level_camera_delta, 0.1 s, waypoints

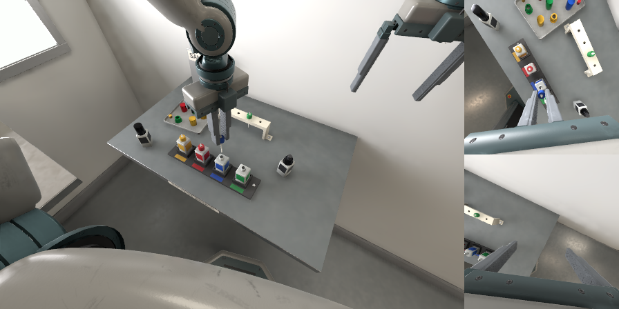R 364 268 380, 0 100 0, 97 0 -25, 128. L -31 372 324, 0 100 1, 79 0 62, 19. Base. Camera 536, 0 81 58, 100 0 0

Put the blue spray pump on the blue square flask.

R499500501500500500500 L500509496499495500481 B500500500
